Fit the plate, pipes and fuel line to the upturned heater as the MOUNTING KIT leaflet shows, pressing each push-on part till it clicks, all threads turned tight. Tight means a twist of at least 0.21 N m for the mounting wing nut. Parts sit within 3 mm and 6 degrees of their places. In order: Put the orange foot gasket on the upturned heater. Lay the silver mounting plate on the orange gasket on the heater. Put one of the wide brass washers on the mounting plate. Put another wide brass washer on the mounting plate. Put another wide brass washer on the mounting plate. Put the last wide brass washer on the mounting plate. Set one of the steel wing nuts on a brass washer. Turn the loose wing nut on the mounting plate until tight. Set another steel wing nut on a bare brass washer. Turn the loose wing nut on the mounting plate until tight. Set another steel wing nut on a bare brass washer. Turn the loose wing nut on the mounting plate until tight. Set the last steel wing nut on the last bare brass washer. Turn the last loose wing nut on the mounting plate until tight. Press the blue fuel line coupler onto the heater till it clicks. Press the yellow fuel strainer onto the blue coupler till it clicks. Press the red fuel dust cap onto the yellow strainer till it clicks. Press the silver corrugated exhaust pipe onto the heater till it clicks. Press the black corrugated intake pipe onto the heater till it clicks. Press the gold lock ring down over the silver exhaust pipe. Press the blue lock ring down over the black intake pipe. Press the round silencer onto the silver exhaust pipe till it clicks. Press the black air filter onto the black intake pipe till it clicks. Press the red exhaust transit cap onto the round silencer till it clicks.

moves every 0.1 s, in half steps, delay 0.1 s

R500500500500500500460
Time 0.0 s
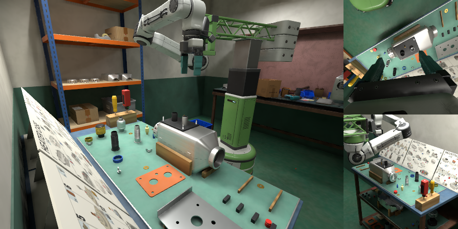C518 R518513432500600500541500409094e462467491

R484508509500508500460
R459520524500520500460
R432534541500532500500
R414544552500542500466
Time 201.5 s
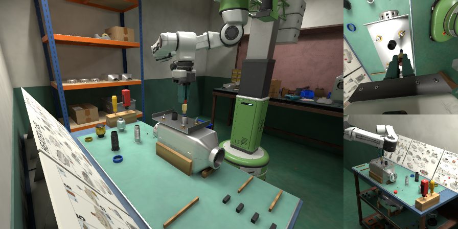C518 R512542426500600500574500567022e486488504

hold
hold
hold
R496484502
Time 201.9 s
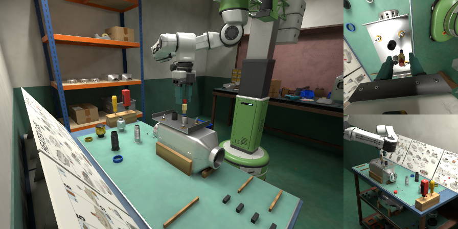C518 R512542426500600500574500567043e486488504

R486458505
R459454518
R421478530
R396512539
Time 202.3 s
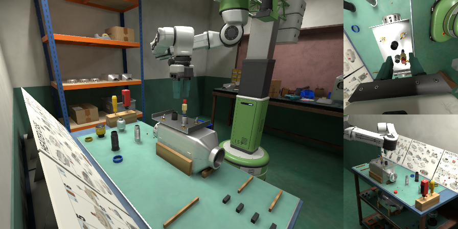C518 R506535428500600500574500567043e487483510

R396544539
R404566538
R410578536
R412582534
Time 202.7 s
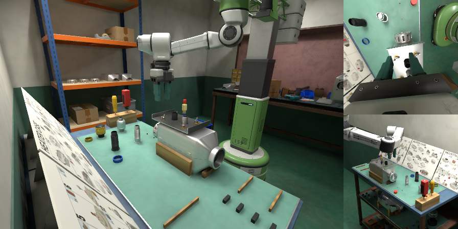C518 R484545436501600500574500567043e490487519

R414584532
R414582532
R414582532
R429576527
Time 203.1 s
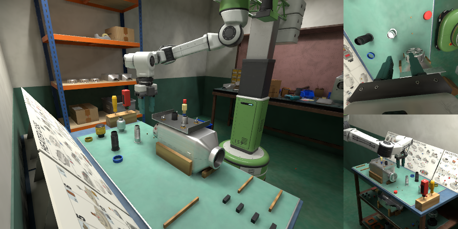C518 R466563443501600500574499567043e493494520

R453564518
R476544509
R490520502
R498504500500502502500
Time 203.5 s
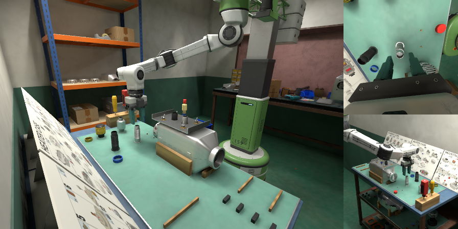C518 R457575447501600500574499567043e494498518

hold
hold
R500532498e506524492
R500562498
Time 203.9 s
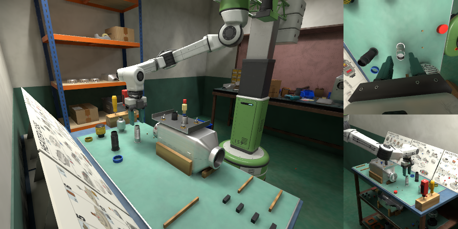C518 R456576447500600500574500567043e494499518

R502568498
R500552500
R502532500
hold
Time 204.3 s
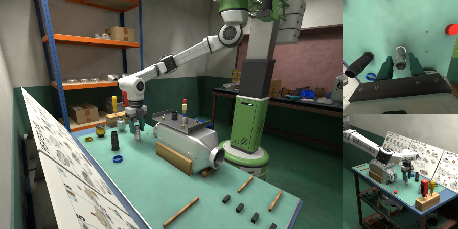C518 R457589447500600500574500567043e496506515

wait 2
R500498500500500500460
R500498500500500500460
R500500500500500500460
hold
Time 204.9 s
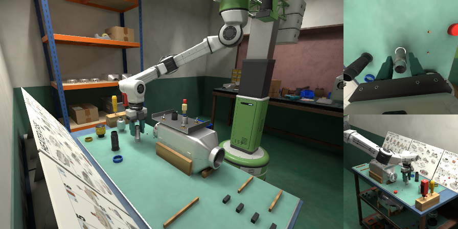C518 R457589447500600500574500567038e496506515

R500500500500500500466
hold
R500496500
R500486500
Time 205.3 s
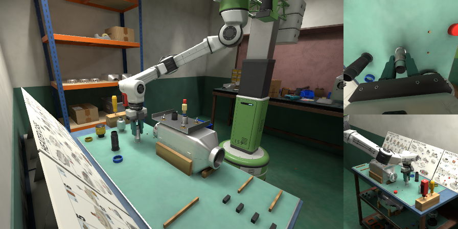C518 R457589447500600500574500567028e496505515

R500472500
R502448500
R506422496
R512396493
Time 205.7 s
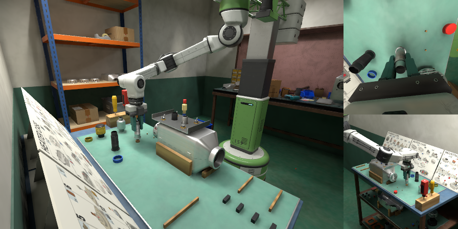C518 R457579446500600500574500567028e494500518

R519380489
R523374489
R525372487
R535376480
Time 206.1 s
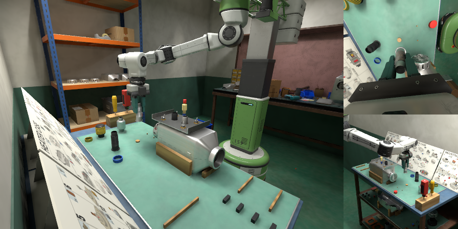C518 R462552444499600500574500567028e491487521

R549386470
R572410457e485464477
R591434446e484478463
R605464439e482492449
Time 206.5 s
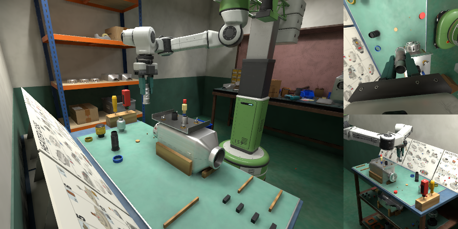C518 R476533435500600500574500567028e488478517

R611486437500498500500e483502441
R613498433
R613500433
R611504435500500498500
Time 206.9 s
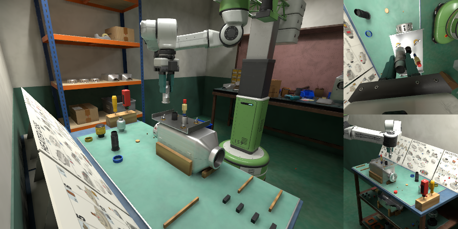C518 R500531421499600500574500567028e484479502

R601512442
R564536463
R525554487
R502540500
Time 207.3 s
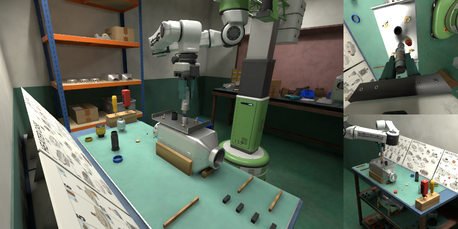C518 R514538413500600500574500567028e484483490

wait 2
R500498500
R500500500
R500504500
R500508502
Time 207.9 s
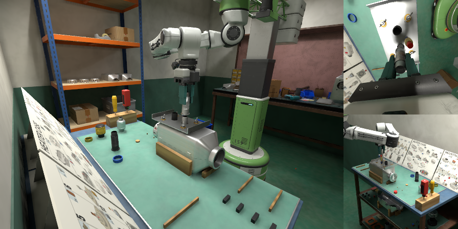C518 R514540413500600500574500567028e484485490

R500510502
R500510500
R500510500
R500510500
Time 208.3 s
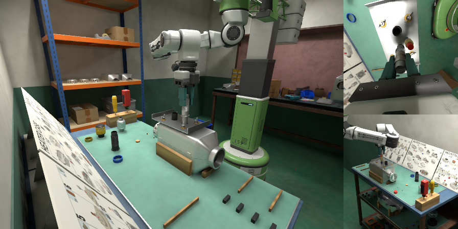C518 R514542413500600500574500567028e484486490

R500506500
hold
hold
R502516500
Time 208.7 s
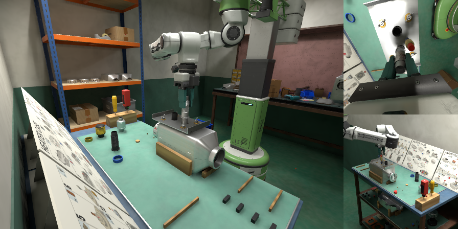C518 R514544413500600500574500567028e484486491

R502532500
R500532500
R500522500
R500520500
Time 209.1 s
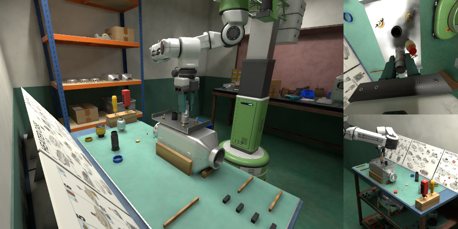C518 R514548414500600500574500567028e485489491

R500526500
R500528500
hold
hold
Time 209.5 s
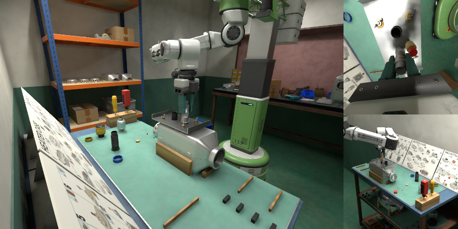C518 R514549413500600500574500567029e485489491

hold
R500510500
R500502500
R500498500
R500496500
hold
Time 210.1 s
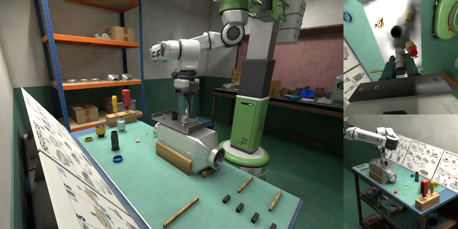C518 R514550413500600500574500567028e485490491

hold
R500500500
R500504500
hold
hold
R500504500500500500518
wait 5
